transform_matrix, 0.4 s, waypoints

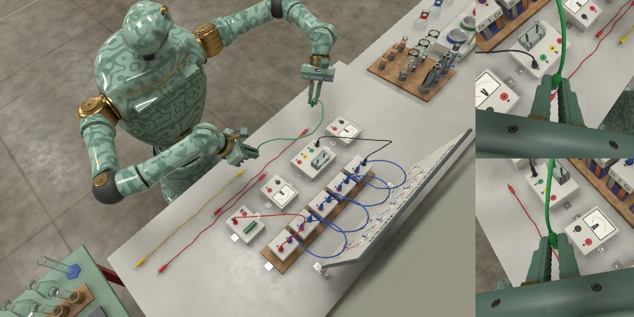R 544 52 987, 27 59 -76, 91 -41 0, 10. L 538 351 981, 34 -55 -76, -85 -52 -1, 10. Base. Camera 968 -283 1854, -44 28 -85, 68 73 -11
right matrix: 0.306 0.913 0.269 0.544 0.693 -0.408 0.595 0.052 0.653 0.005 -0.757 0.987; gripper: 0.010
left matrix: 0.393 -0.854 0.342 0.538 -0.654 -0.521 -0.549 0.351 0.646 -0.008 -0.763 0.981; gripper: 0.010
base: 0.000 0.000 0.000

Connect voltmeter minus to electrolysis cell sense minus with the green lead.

right matrix: 0.290 0.884 0.366 0.583 0.562 -0.467 0.683 0.188 0.775 0.007 -0.632 0.942; gripper: 0.000
left matrix: 0.382 -0.813 0.441 0.578 -0.517 -0.583 -0.627 0.427 0.766 0.012 -0.642 0.940; gripper: 0.000
